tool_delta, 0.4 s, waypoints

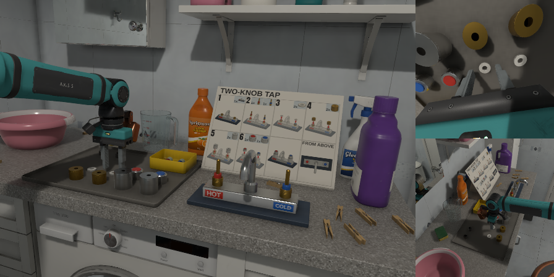R -275 349 928, 0 100 0, -95 0 32, 47. Camera 381, 1 26 97, 100 -4 0

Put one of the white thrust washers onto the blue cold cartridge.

R500500515500500500500
